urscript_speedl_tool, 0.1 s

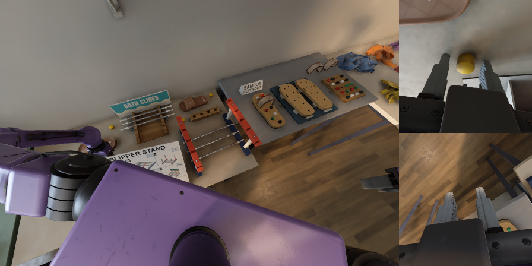R 513 416 40, 0 100 0, -99 0 16, 31. L -497 728 198, -4 96 -27, 99 0 -12, 46. Base. Head 17 63. Camera 748, 0 89 45, 100 0 0

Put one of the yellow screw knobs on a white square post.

speedl(in_tool([0.000, 0.000, 0.000, 0.00, 0.00, 0.00]), a=5) # right
rq_move(170) # right
speedl(in_tool([0.003, -0.003, 0.003, 0.00, 0.00, 0.00]), a=5) # left
rq_move(223) # left
set_base([0.000, 0.000, 0.00])
set_head([0.00, 0.00])
